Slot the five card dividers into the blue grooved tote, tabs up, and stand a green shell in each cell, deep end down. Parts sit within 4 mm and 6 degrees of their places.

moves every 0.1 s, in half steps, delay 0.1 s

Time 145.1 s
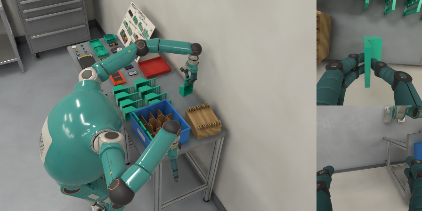C544 R513789459500600501466499594126t500425646i512574647m488574647e468748401 L548808626494599510450488586000t500507646i512492646m488493646e477750623

L476412468496522496500t500496498m500504499e468442511
L462422447492536494500e452436525
L448446429491548491500i500504499m500504499e442448540
L438476418488556492500t500494497i500505498m500505498e440470548
L431490410484562492500t500493497m500506498e445480546
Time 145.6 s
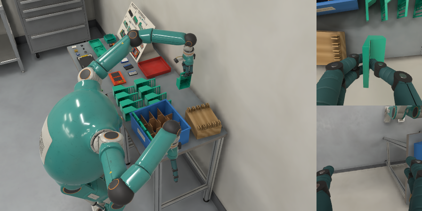C544 R513789459500600501466499594126t500425646i512574647m488574647e468748401 L540789615501600507473494596000t500506645i512493646m488494646e467737628

L430496407481566493500e454488537
L431496405482566495500
L431498405481566497500
L431500405479566501500
L433500406480566504500e504506502
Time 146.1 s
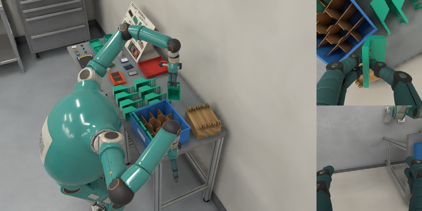C544 R513789459500600501466499594126t500425646i512574647m488574647e468748401 L522788590506599490533508594000t500506645i512493646m488494646e456734638

L433500406482566504500e513504493
L434500404481564506500e520506488
L442500415485558508500
L452500427487550507500
L464502446490536506500t500495498i500504499m500505498
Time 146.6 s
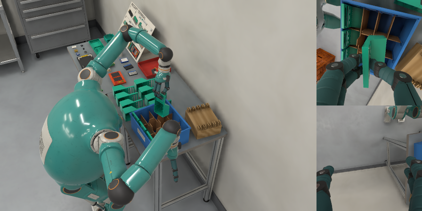C544 R513789459500600501466499594126t500425646i512574647m488574647e468748401 L504788564490597476579522557000t500505645i512493646m488494646e459736636

L478504469493522505500t500497499i500503499m500504498
L489504486496510503500
hold
L500502500t500496498
hold
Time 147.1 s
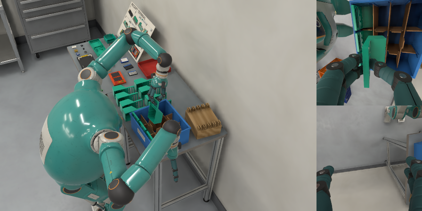C544 R513789459500600501466499594126t500425646i512574647m488574647e468748401 L498789556482595474587527540000t500506645i512493646m488494646e464738633

hold
hold
L500512500499502497500
L500526500501504494500e499502502
L500532500
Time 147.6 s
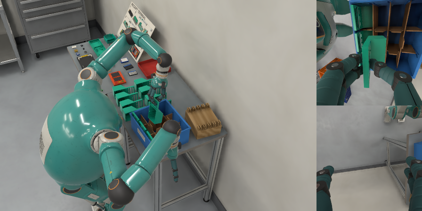C544 R513789459500600501466499594126t500425646i512574647m488574647e468748401 L498790556483595474588527540000t500506645i512493646m488494646e464739633

L499528502
L501520507
L503512513501500498500
L500512500509500496500
L493514483518498491500
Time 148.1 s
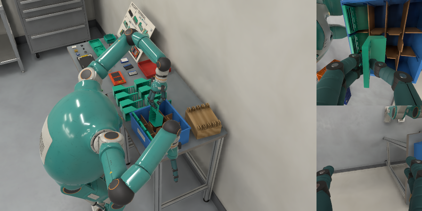C544 R513789459500600501466499594126t500425646i512574647m488574647e468748401 L498797558485596475589524539000t500506645i512493646m488494646e464740634

L487524469523498489500
L485536468526498488500e522470448
L488550474522498491500
L496556480516498495500
L500560491
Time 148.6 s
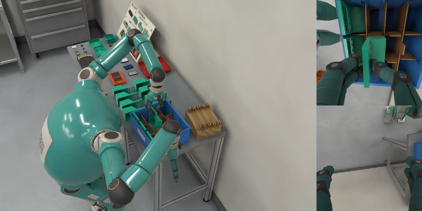C544 R513789459500600501466499594126t500425646i512574647m488574647e468748401 L495805552494600494590508543000t500506645i512493646m488494646e469735624

L501558498e518522491
L501554503500500500500e513520496
L500546500
L500536500
L500524500
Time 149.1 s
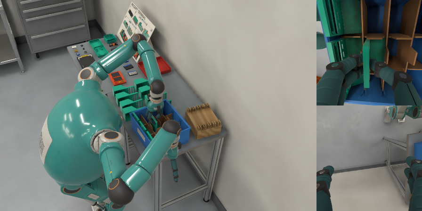C544 R513789459500600501466499594126t500425646i512574647m488574647e468748401 L496820551494600498590506544000t500506645i512493646m488494646e474741620

L500514500
L500508500
hold
hold
hold
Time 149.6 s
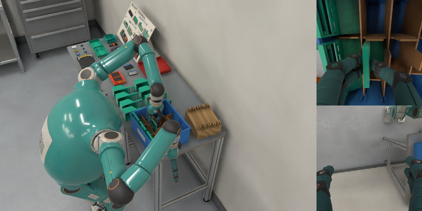C544 R513789459500600501466499594126t500425646i512574647m488574647e468748401 L496824551494600497590506544000t500506645i512493646m488494646e475743620

L501502503t500498499i500501499m500502499
L503502504t500501500i500501500m500501500
Lt500502500i500499500m500499500
L504500502t500503500i500497500m500497500
L500502500t500504500i500496500m500496500
L493500496t500509500i500491500m500491500
L491490496t500510500i500489500m500489500
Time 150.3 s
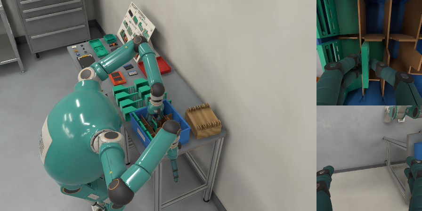C544 R513789459500600501466499594126t500425646i512574647m488574647e468748400 L496824551494600497590506544001t500509645i512490646m488491646e475743620

L491474496i500488501m500487501
L494458495i500489501m500488501e487474498
L496448498i500499501m500497501e484470501
L495450513500494500500i500503500m500502500e478474513
L495460531500488500500e470480528
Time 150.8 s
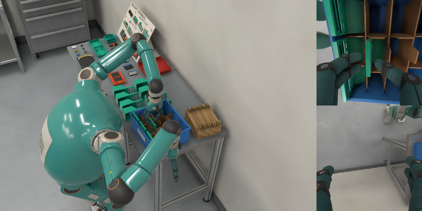C544 R513789459500600501466499594126t500425646i512574647m488574647e468748400 L494816550494600498590506544023t500519645i512478646m488478646e473738620

L496478565502474501500i500503500m500503500e457488550
L497492595503462499500e442496571
L495498612501456498500e429506583
L494502618503454499500e421508581
L495502621503452499500e417512572
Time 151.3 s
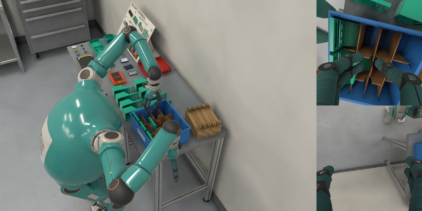C544 R513789459500600501466499594126t500425646i512574647m488574647e468748400 L493810569496600496575505566020t500519645i512482647m488482646e459736636

L497500622503452499500e413514566
L497500622503452499500e416518556
L497502622504452500500e420518547
L495508621504452502500e427522539
L497518622504452500500e432524533
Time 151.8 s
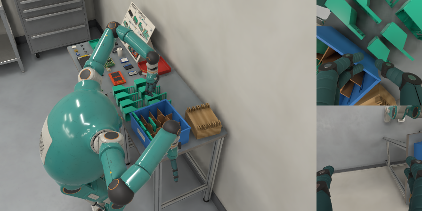C544 R513789459500600501466499594126t500425646i512574647m488574647e468748401 L492811603499600497538504592019t500519645i512482647m488482646e436740653

L497542622504452500500e444530528
L497562622504452500500e453532523
L495570621504452500500e461532519
L495564621503452499500e470528514
L497542617503452499500e478518509
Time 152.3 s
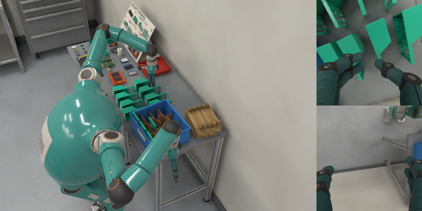C544 R513789459500600501466499594126t500425646i512574647m488574647e468748400 L492823636500600498494502600019t500519645i512482647m488482646e421748660

L498520606504456500500
L499506578504468502500
L498500548502482501500
L500500522501492498500
hold
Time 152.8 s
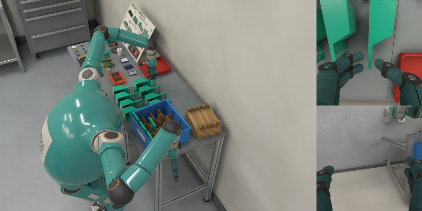C544 R513789459500600501466499594126t500425646i512574647m488574647e468748400 L491828661500600499461500592019t500519645i512482647m488482646e418752662

L500500500
L500500500502500501500
hold
L501502498
L504510496
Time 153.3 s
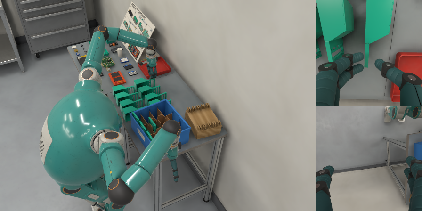C544 R513789459500600501466499594126t500425646i512574647m488574647e468748401 L491829662500600500460500592019t500519645i512482647m488482646e418752662

L509520496
L508538497
L504552500
L499558502
L498554504
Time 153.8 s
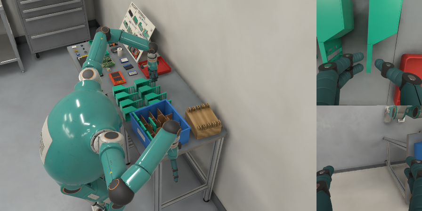C544 R513789459500600501466499594126t500425646i512574647m488574647e468748401 L492836661500600500460500592019t500519645i512482647m488482646e421754662

L499542502
L499526502
L499512502
hold
hold
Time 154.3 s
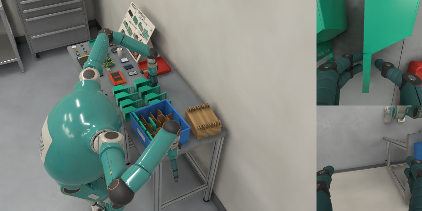C544 R513789459500600501466499594126t500425646i512574647m488574647e468748401 L492846662500600500460500592019t500519645i512482647m488482646e423756662

Lt500497500i500504500m500504500
Lt500496500i500505500
Li500505500m500505500
Lt500496500i500505500m500505500
Lt500496500i500505500m500505500
Li500505500m500505500
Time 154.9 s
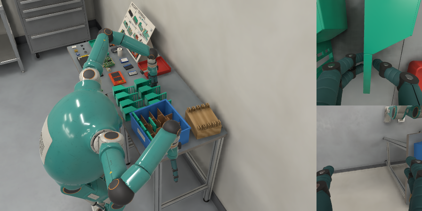C544 R513789459500600501466499594126t500425646i512574647m488574647e468748401 L492846661500600500460500592009t500514645i512488647m488487647e423756662

Lt500496501i500505500m500505500
Lt500496501i500505500m500505500
Lt500496500i500505500m500502500
Lt500500499i500501499
L500498500i500500499m500500499
L500492500e502488496
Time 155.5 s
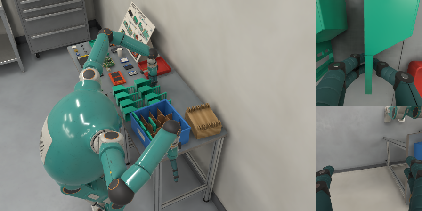C544 R513789459500600501466499594126t500425646i512574647m488574647e468748401 L492846661500600500460500592000t500510646i512494647m488492647e423756662

L500480500t500498500m500501500e499488497
L500460500i500501500m500501500
L500446500
L500434500502500501500
L498430499i500502499
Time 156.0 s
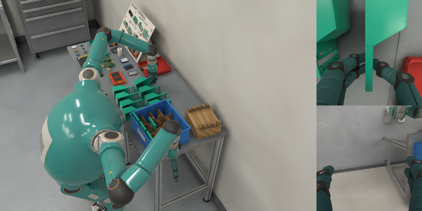C544 R513789459500600501466499594126t500425646i512574647m488574647e468748401 L492838662500600500460500592000t500510646i512493647m488493647e421754662

L491430496505500503500
L487430491511502505500t500499499
L482432491513502506500i500501500
L482438491511500505500
L486456493508500506500i500501500m500501500
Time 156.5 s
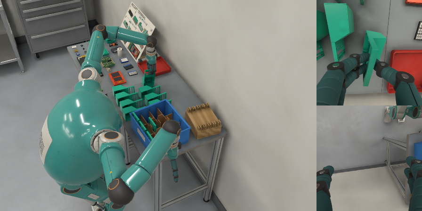C544 R513789459500600501466499594126t500425646i512574647m488574647e468748401 L489819660498600507461492592000t500510646i512494646m488493647e416750661

L494472495504500504500e500486496
L499488497
L500496500
hold
hold
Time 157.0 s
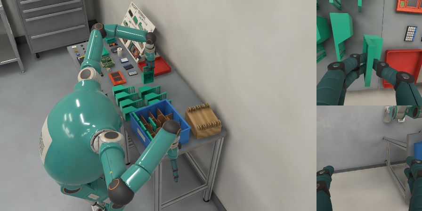C544 R513789459500600501466499594126t500425646i512574647m488574647e468748400 L487812659495599511461488591000t500510645i512494647m488493647e415748660

L500486500t500498499i500502499m500502499
L501466498t500496499i500503499
L502440492500504500500m500503499
L503418481498508499500t500495498i500503499m500503499
L509412455496514498500i500504498m500504498
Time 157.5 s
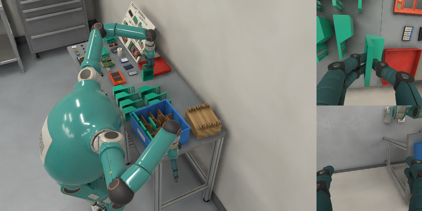C544 R513789459500600501466499594126t500425646i512574647m488574647e468748401 L487805659495599511462488592000t500509645i512495646m488493646e415746660

L513422430493524496500
L517448403491534496500t500495498e521472486
L520476385489540495500e528474485
L523492375488542496500m500503499e537478485
L523498375486542497500t500495498i500504499m500504499e545480482
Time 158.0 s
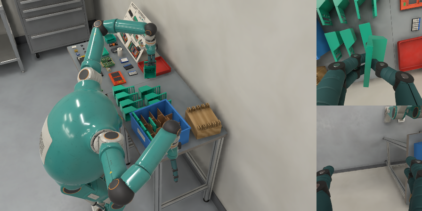C544 R513789459500600501466499594126t500425646i512574647m488574647e468748401 L491788637501600506485495599000t500508645i512495646m488495646e419740657

L523500375486542497500t500494497i500505498e551480479
L524500373486544497500t500493497m500506498e560480474
L524500373485544499500m500505498e567480469
L524500373484544501500i500505498e573484463
L524500376486542502500e576486455
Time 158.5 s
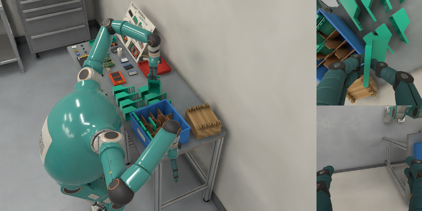C544 R513789459500600501466499594126t500425646i512574647m488574647e468748400 L497788602502600493526506596000t500507645i512496646m488495646e434734650

L524500376486542502500e580490448
L525498374485542504500e584494439
L525500374487542504500e586500431
L525500374487544504500t500495498m500504499e586506422
L524500376486544506500t500496498i500504499m500503499e581510415
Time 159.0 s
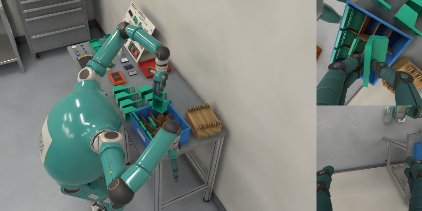C544 R513789459500600501466499594126t500425646i512574647m488574647e468748401 L503788568493598482561518577000t500507645i512496646m488495646e457732635

L522500386487538507500t500495497i500504498m500504498
L518500402490532506500t500494497i500505498m500505498
L513502430494524504500t500494498i500504498m500504498
L508504457495514502500t500496499i500503499m500502499
L505504482497506501500
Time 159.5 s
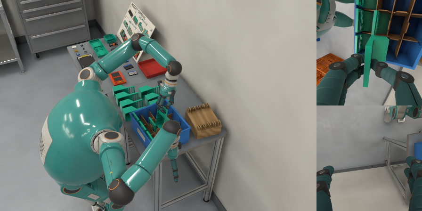C544 R513789459500600501466499594126t500425646i512574647m488574647e468748401 L508789539480596478581528551000t500508644i512496646m488495646e475736614

Le500496496
Lm500503499
L500500500
hold
hold
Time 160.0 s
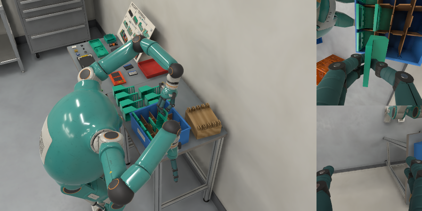C544 R513789459500600501466499594126t500425646i512574647m488574647e468748400 L508789537479595478582529549000t500508645i512496646m488495646e476736611

L498512499499500497500
L496524498500500496500
L498532499
L500530500
L497522505
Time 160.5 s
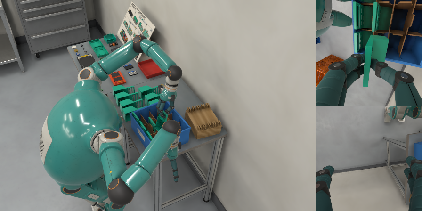C544 R513789459500600501466499594126t500425646i512574647m488574647e468748400 L508794537481596478583527549000t500508645i512496646m488495646e477738612

L494514508
L497512505
L500514500504500502500
L504520493507500504500e510500476
L508524488509500504500e514502467
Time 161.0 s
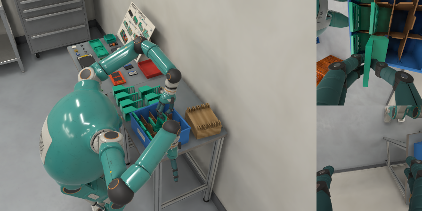C544 R513789459500600501466499594126t500425646i512574647m488574647e468748400 L508798538481596479583528549000t500508645i512496646m488495646e477740614

L509520487509500504500e515504465
L507516490509500504500
L509512496
L508508497504500500500
L497510496505500494500
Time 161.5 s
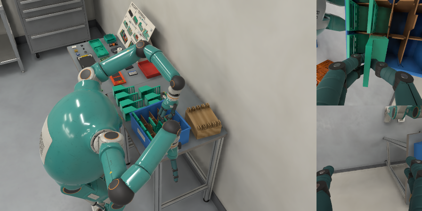C544 R513789459500600501466499594126t500425646i512574647m488574647e468748401 L510804535477596486582527551000t500508645i512496646m488495646e481741606

L487518491509500487500
L479528487510500480500
L476540486511500479500
L478548487512500481500e497484479
L482552487511500483500e500486473
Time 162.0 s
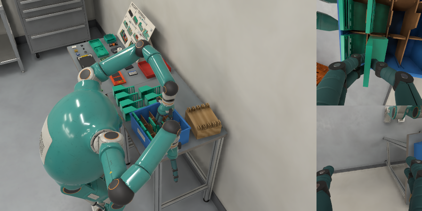C544 R513789459500600501466499594126t500425646i512574647m488574647e468748401 L507810533489599493584512553000t500508645i512496646m488495646e480739604

L490550493505498489500
L496546498t500494497i500504498m500504498
L499538502t500495497
L500524500t500495498i500503499
L500514500t500496498m500503499
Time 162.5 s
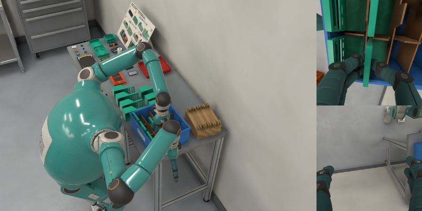C544 R513789459500600501466499594126t500425646i512574647m488574647e468748400 L504823532497600498585503553000t500508645i512496646m488495646e481740600

L500508500
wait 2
Lt500498499i500502499m500502499
Lt500500501i500501500m500501500
Lt500502500i500498500m500498500
Lt500503500i500497500m500497500
Lt500504499i500495500m500495500
Lt500509500i500489500m500490500
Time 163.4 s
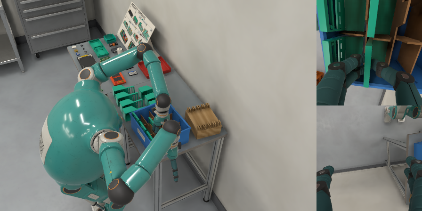C544 R513789459500600501466499594126t500425646i512574647m488574647e468748400 L504825532497600498585503553000t500509645i512495646m488494646e482741600

Lt500510501i500489501m500490501
Lt500506501
hold
Li500498500m500498500
L500498500
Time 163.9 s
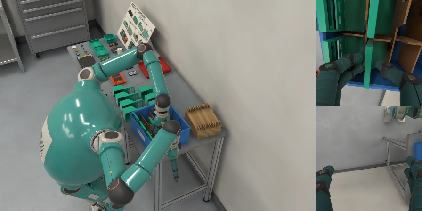C544 R513789459500600501466499594126t500425646i512574647m488574647e468748400 L504825532497600498585503553018t500519645i512483647m488483647e482741600

L498492499
L496480498
L495464497e489476495
L494452499
L493444505500496500500
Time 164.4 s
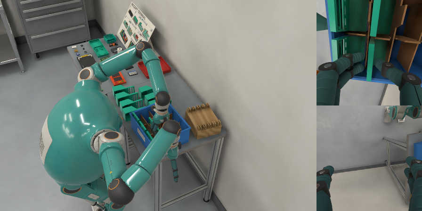C544 R513789459500600501466499594126t500425646i512574647m488574647e468748401 L504819531497600498585503553019t500519645i512482647m488483646e481738600

L494452530502488501500
L494474564502476501500e470478554
L497492595500464500500e461482577
L498500615501458498500e452488590
L496502623503454499500e444494593
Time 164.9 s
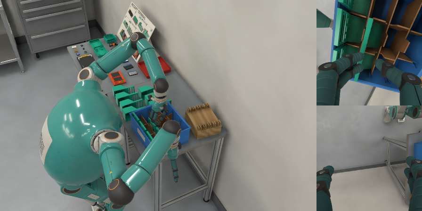C544 R513789459500600501466499594126t500425646i512574647m488574647e468748400 L502811547498600498571503570019t500519645i512482647m488483646e473732612

L495502625502452501500e439500590
L497500626502452501500e434502583
L497500626504452502500e431502575
L497504626504452502500e432510569
L498506624503452499500e432516564
